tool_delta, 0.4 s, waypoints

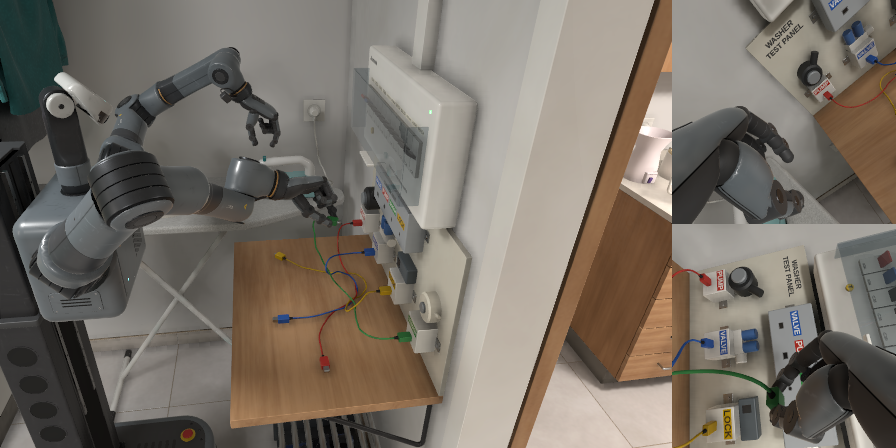R 5 541 966, 66 72 -21, 56 -29 78, 3, tips 15 33 123, 25 60 125, 6 45 64, -14 43 56. L -191 498 1327, -5 100 6, -98 -4 -18, 18, tips 16 -23 124, 26 -71 125, 6 -43 75, -13 -40 67. Base. Camera 815, 2 50 87, 100 -3 0

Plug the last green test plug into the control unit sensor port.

R471550506475509476497t506523491i498476489m500500500r500500500 L500500500500500500501t500500500i500499500m500500500r500500499 B500500500
